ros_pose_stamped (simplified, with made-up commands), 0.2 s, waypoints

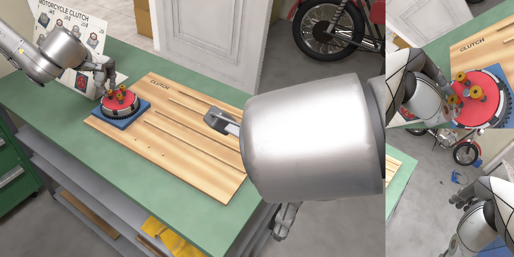R 535 -317 304, 0 0 -100, 100 0 0, 104, tips 9 -10 133, 25 112 135, 7 113 135, -11 113 131. L 557 342 93, -1 1 -100, -85 -53 0, 5, tips 16 -34 134, 17 -64 135, 7 -48 73, -11 -44 65. Camera 283 -391 659, 45 55 -71, 76 -65 -2
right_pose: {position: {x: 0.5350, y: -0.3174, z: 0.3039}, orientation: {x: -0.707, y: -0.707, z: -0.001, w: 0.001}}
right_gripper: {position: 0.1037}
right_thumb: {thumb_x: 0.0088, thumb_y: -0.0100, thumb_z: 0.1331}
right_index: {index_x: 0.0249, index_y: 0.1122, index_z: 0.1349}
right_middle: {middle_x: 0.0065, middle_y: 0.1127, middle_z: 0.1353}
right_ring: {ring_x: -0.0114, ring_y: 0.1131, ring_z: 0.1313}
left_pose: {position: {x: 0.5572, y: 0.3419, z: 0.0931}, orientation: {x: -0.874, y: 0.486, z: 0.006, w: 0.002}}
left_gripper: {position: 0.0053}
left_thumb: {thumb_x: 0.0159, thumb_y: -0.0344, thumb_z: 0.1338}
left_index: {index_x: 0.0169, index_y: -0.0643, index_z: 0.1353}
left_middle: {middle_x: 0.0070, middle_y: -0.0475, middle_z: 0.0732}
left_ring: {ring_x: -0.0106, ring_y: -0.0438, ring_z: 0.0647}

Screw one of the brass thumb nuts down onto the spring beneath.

right_pose: {position: {x: 0.5351, y: -0.3176, z: 0.3038}, orientation: {x: -0.707, y: -0.707, z: 0.001, w: 0.001}}
left_pose: {position: {x: 0.5575, y: 0.3437, z: 0.0935}, orientation: {x: -0.614, y: 0.789, z: 0.004, w: -0.002}}
left_gripper: {position: 0.0000}
left_thumb: {thumb_x: 0.0168, thumb_y: -0.0478, thumb_z: 0.1293}
left_index: {index_x: 0.0199, index_y: -0.0485, index_z: 0.1296}
left_middle: {middle_x: 0.0071, middle_y: -0.0481, middle_z: 0.0683}
left_ring: {ring_x: -0.0106, ring_y: -0.0450, ring_z: 0.0612}
